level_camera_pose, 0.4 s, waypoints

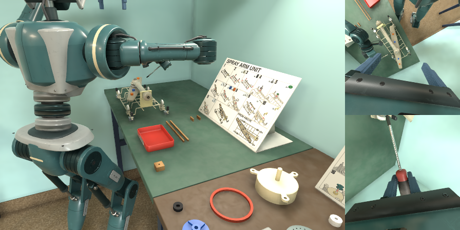R -51 252 1236, 8 41 91, -64 -68 36, 27. L -273 -27 1121, -2 100 0, -94 -2 35, 110. Base. Camera 466, 0 42 91, 100 0 0
R487563559508541591436432536027 L432493530498600500406498535110 B500500500

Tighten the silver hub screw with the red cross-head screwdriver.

R479557558490529595422438510000 L433494532498600500403498525061
